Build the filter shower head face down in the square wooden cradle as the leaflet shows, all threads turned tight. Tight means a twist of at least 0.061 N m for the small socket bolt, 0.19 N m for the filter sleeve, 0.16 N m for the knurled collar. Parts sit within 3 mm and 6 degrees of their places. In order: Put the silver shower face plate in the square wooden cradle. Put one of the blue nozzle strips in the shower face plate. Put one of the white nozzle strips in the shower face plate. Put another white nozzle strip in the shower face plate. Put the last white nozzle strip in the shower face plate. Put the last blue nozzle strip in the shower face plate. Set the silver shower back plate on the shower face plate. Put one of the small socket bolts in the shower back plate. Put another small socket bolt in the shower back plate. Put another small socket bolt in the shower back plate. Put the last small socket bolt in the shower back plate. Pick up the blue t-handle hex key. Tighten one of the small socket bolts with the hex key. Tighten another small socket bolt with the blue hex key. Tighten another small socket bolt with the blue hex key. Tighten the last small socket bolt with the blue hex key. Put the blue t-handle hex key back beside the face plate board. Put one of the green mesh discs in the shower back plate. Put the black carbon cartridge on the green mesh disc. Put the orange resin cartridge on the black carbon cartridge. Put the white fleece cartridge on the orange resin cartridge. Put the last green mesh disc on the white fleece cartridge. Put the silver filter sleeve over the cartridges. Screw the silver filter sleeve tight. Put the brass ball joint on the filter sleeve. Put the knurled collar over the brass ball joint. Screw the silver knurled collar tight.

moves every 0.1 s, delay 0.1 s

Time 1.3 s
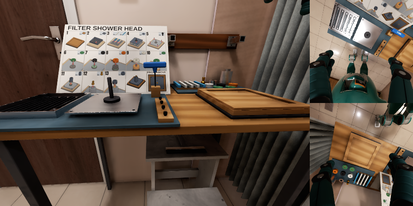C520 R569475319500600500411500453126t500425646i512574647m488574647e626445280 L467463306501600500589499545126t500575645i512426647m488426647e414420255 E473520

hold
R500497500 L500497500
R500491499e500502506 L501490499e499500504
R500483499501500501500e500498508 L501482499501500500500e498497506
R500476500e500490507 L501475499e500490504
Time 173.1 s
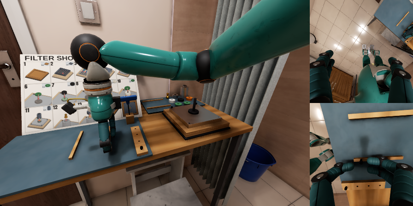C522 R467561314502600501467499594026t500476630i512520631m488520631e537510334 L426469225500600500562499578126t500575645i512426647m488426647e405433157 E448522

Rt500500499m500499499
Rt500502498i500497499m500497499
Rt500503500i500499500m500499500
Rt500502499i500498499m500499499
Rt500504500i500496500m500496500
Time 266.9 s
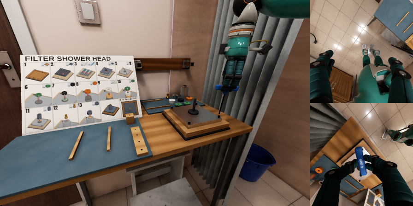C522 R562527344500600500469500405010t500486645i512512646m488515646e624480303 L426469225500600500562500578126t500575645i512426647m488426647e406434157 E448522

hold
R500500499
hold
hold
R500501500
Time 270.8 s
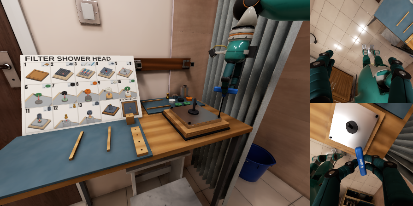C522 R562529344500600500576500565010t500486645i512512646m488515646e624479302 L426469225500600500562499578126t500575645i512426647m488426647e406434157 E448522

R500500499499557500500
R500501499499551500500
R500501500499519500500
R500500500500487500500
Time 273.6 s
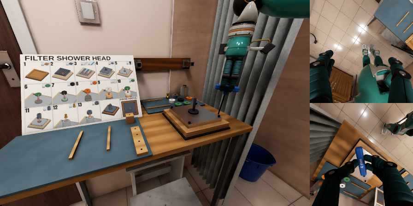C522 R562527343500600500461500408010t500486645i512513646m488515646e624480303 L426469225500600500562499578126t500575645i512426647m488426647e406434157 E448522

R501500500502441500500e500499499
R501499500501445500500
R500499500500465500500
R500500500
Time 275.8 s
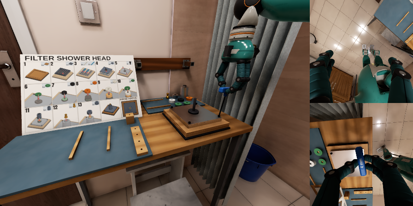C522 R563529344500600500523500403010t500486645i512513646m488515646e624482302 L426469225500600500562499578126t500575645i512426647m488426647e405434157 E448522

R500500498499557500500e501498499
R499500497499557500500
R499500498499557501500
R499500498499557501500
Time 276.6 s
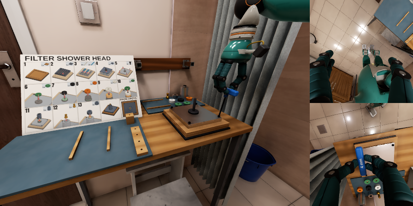C522 R562529343500600501401500490010t500486645i512513646m488515646e624482301 L426469225500600500562500578126t500575645i512426647m488426647e406434157 E448522

R498500500499557501500
R498500501499557501500
R498500502498557500500
R498500502498558500500
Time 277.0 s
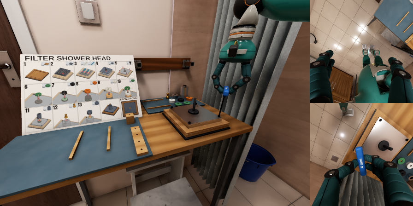C522 R561529343500600501426499567010t500486645i512513646m488515646e624482302 L426469225500600500562500578126t500575645i512426647m488426647e405434157 E448522

R499501502499557500500e500497501
R500500501499557500500
R500500502499557501500
R500501503500558501500
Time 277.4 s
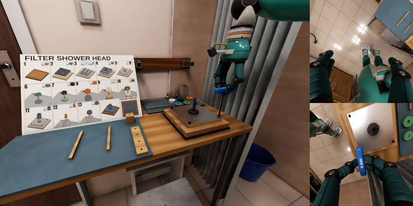C522 R561529343501600500502500600010t500486645i512513646m488515646e623481303 L426469225500600500562499578126t500575645i512426647m488426647e405434157 E448522

R500500502499557500500
R501500501499557500500
R501501502499557500500e500498500
R502500501499558500500
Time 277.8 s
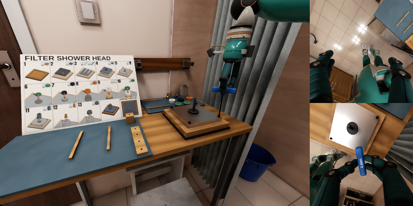C522 R561529344500600500576500565010t500486645i512513646m488515646e623482303 L426469225500600500562499578126t500575645i512426647m488426647e405434157 E448522

R502500501499558500500t500520490m500480491
R502501501499551501500
R501501500500519500500
R500500500500487500500
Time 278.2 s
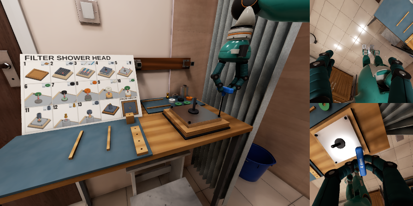C522 R562529345500600500599500489010t500486645i512513646m488515646e623481303 L426469225500600500562499578126t500575645i512426647m488426647e405433157 E448522

R499497500500482500500
R499495500500488500500
R499495500501475500500
R499498499501454500500e501497500
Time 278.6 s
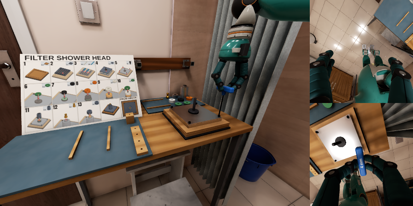C522 R562528345500600500600500505010t500486645i512513646m488515646e623481303 L426469225500600500562500578126t500575645i512426647m488426647e405433157 E448522

R498499499501443500500
R498500498501442500500
R499500498502442499500
R499500498502441500500
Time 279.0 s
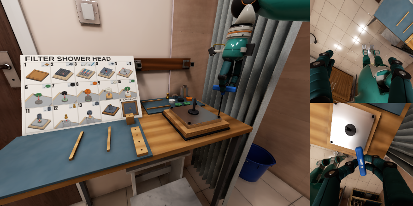C522 R561528344500600500569500572010t500486645i512513646m488515646e623481304 L426470225500600500562500578126t500575645i512426647m488426647e406434157 E448522

R499500498501441500500e501499499
R500500497501441500500
R501499498501441500500
R501499498501441499500
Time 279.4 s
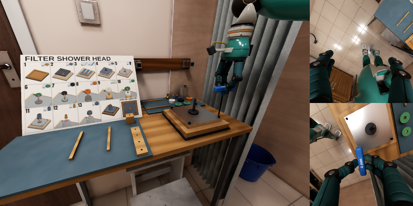C522 R561528343500600501489499599010t500486645i512513646m488515646e623482303 L426469225500600500562500578126t500575645i512426647m488426647e406434157 E448522

R502500498501441499500
R502500499501441500500e502499497
R502500499501441500500
R502499500501442500500
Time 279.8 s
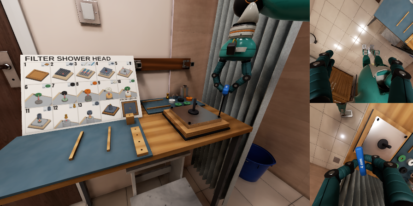C522 R562528343500600501417500556010t500486645i512513646m488515646e624482302 L426469225500600500562499578126t500575645i512426647m488426647e406434157 E448522

R502499500501441500500
R502500501501441499500
R502500501501441499500
R502500501501441500500e502498498
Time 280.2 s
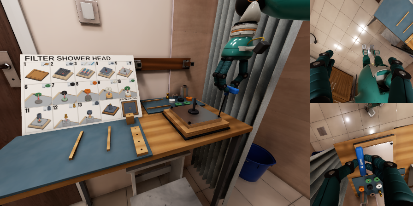C522 R562527343500600500404500473010t500486645i512513646m488515646e624483302 L426469225500600500562499578126t500575645i512426647m488426647e406434157 E448522

R502500502501441500500
R502500502502441499500
R500500502502441500500
R499499502501441500500
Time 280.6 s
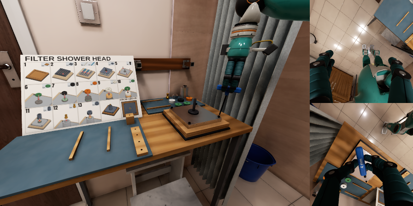C522 R563527343500600501459500409010t500486645i512513646m488515646e624483301 L426469225500600500562499578126t500575645i512426647m488426647e406434157 E448522

R499499502501441499500
R500500502501445499500e499496502
R500500501501465500500
hold
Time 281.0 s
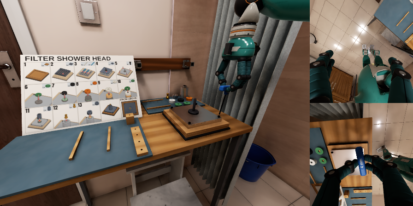C522 R563527344500600500542500409010t500486645i512513646m488515646e624482302 L426469225500600500562500578126t500575645i512426647m488426647e406434157 E448522

R500500500500498500500
hold
hold
R500502500
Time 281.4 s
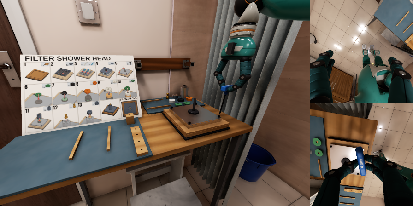C522 R563527344500600500552500415010t500486645i512513646m488515646e624482302 L426469225500600500562500578126t500575645i512426647m488426647e406434157 E448522

R500503500
R500504500
R500505500
hold
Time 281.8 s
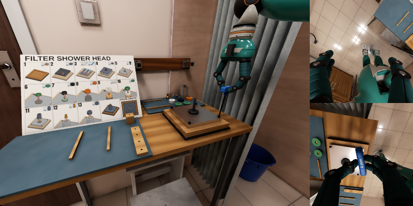C522 R563528344500600500552500415010t500486645i512513646m488515646e624482302 L426469225500600500562499578126t500575645i512426647m488426647e406434157 E448522

hold
hold
R500502499499517500500
R501502499499535500500
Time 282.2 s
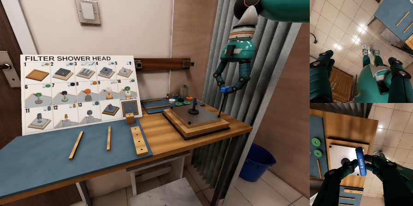C522 R563529344500600500550500413010t500486645i512513646m488515646e624482302 L426469225500600500562499578126t500575645i512426647m488426647e406434157 E448522

R501502498499542500500
R501502498499543500500
R500502498499543500500
R500502498499543500500
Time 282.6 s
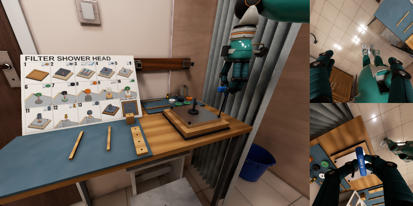C522 R563529344500600500491500400010t500486645i512513646m488515646e624483302 L426469225500600500562499578126t500575645i512426647m488426647e406434157 E448522

R499502498499543500500
R499502499499541500500
R500502500499526500500
hold
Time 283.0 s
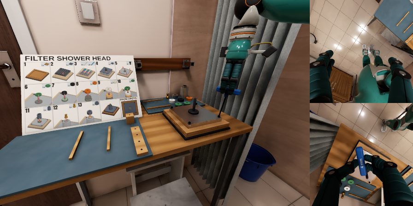C522 R563529343500600500437500422010t500486645i512513646m488515646e624484302 L426469225500600500562500578126t500575645i512426647m488426647e406434157 E448522

hold
hold
R499500499500523500500e500497500
R498500498499547500500
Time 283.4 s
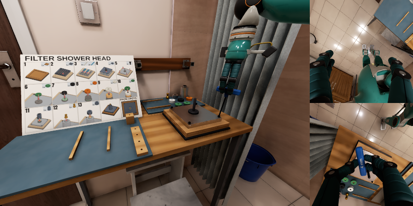C522 R563529343500600500432500426010t500486645i512513646m488515646e624484302 L426469225500600500562499578126t500575645i512426647m488426647e406434157 E448522

R498500499499556500500
R498500500499557500500
R498500500498558500500
R498500500498558500500
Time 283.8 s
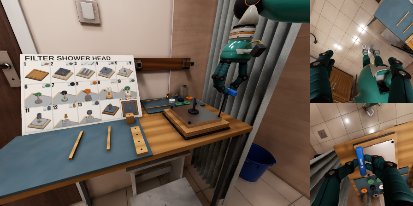C522 R562529342500600500400500500010t500486645i512513646m488515646e624483302 L426469225500600500562499578126t500575645i512426647m488426647e405434157 E448522

R498500501499557500500
R498500501499557500500
R498500501499557500500e500497501
R499500502499557500500
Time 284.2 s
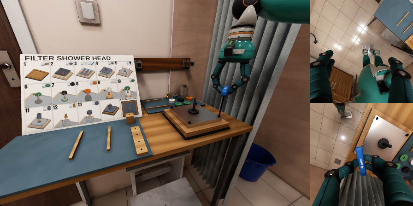C522 R561529343500600500434500575010t500486645i512513646m488515646e623484303 L426469225500600500562500578126t500575645i512426647m488426647e405434157 E448522

R499500502499557500500
R499500502499557501500
R500500502499557501500
R501500502499558500500
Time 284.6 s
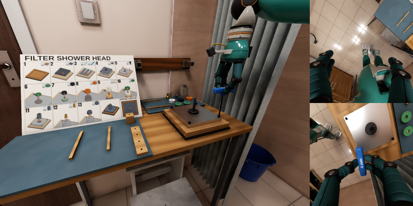C522 R561529344499600500512500599010t500486645i512513646m488515646e623483303 L426469225500600500562500578126t500575645i512426647m488426647e405434157 E448522

R501500502499558500500
R501500502499557500500e500499500
R502500501499557500500
R502500501499557500500
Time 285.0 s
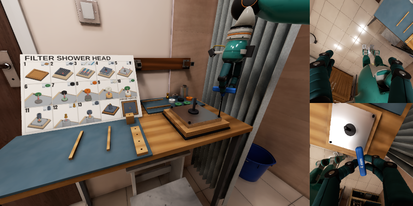C522 R561529345500600500582500557010t500486645i512513646m488515646e623483303 L426469225500600500562500578126t500575645i512426647m488426647e405433157 E448522

R502500501499557501500
R502500500499551501500
R501500500499520500500
R499499500500487500500e500495501
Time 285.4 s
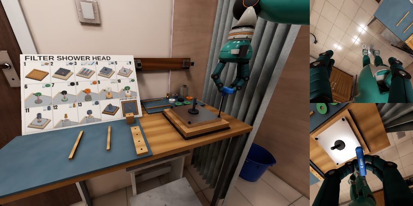C522 R562529345499600500599501485010t500486645i512513646m488515646e623484302 L426469225500600500562500578126t500575645i512426647m488426647e405433157 E448522

R499497500501482500500
R500494500501488500500
R499496500500475500500
R498498500501454500500
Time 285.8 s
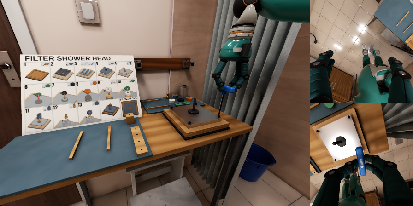C522 R562528345499600500600501510010t500486645i512513646m488515646e623483303 L426469225500600500562499578126t500575645i512426647m488426647e406434157 E448522

R498500499501444500500
R498500498501442500500
R498500498501441500500i500488495m500481492
R499499498501441500500e501496500
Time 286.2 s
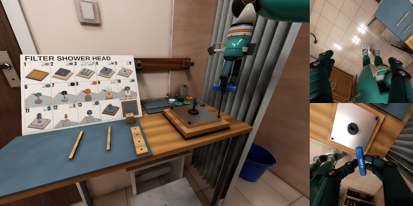C522 R561527344499600500561501579010t500486645i512513646m488515646e623483303 L426469225500600500562500578126t500575645i512426647m488426647e406434157 E448522

R500499498502441500500
R500500498502441500500
R500501498501441500500
R501500498501441500500
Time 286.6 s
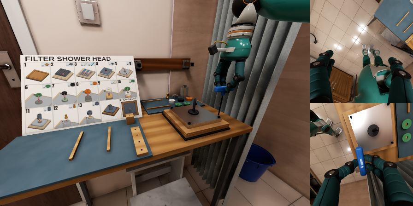C522 R561528343499600500478500598010t500487645i512513646m488515646e623483303 L426470225500600500562500578126t500575645i512426647m488426647e406434157 E448522

R501499498501442500500e502498498
R502499498501441500500e503486497
R502500498501441500500
R502500499502441500500e502495497
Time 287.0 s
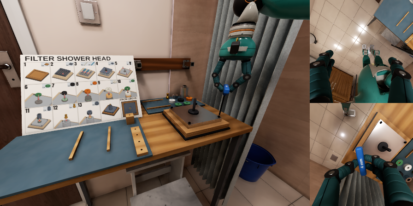C522 R562527343500600499411500546010t500487645i512513646m488515646e624481303 L426469225500600500562499578126t500575645i512426647m488426647e406433157 E448522

R502499500502441500500
R502499500501442500500
R502500501501442500500
R502500502501441500500
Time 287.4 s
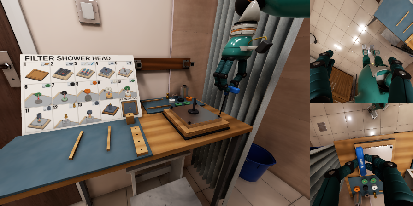C522 R562527342500600500408500462010t500487645i512513646m488515646e624480302 L426469225500600500562499578126t500575645i512426647m488426647e405434157 E448522

R502500502501441500500e500499500
R501500502502441500500
R501499502502441500500
R501499502501441499500
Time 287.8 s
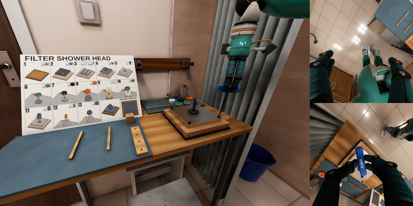C522 R563527343500600500470500405010t500487645i512513646m488515646e624481301 L426469225500600500562499578126t500575645i512426647m488426647e406434157 E448522

R500500502501441499500
R499500502501445500500e501498500
R499500501501465501500
hold
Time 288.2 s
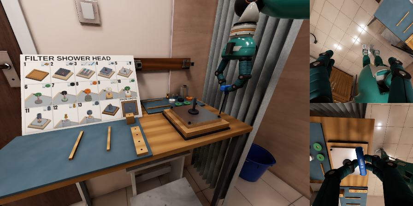C522 R563527344500600500548500412010t500487645i512513646m488515646e624481302 L426469225500600500562500578126t500575645i512426647m488426647e406434157 E448522

R500500500500498500500
hold
hold
R501502500
